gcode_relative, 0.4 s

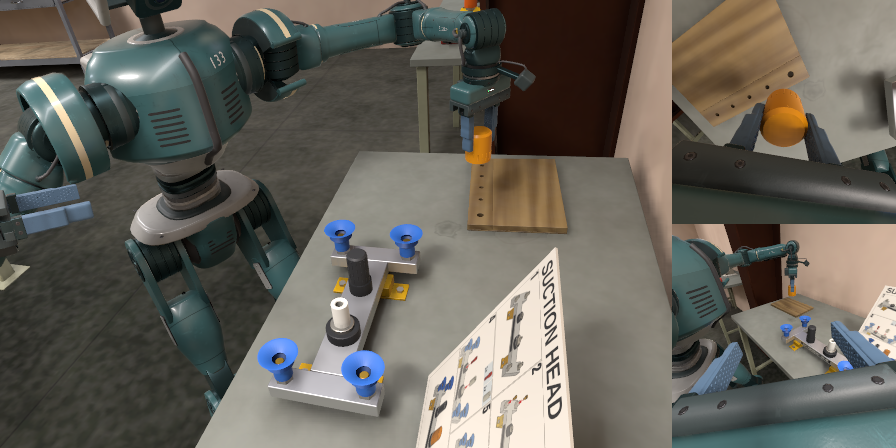R 303 -274 1187, 11 98 -18, 98 -7 20, 110. L 429 410 1029, 0 0 -100, -11 -99 1, 48. Base. Camera 984 -350 1500, -67 48 -57, 64 75 -13

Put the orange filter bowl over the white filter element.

T2 G91 G1 X14.6 Y-93.6 Z27.1 A0.3 B-0.1 C-6.9 S39.1
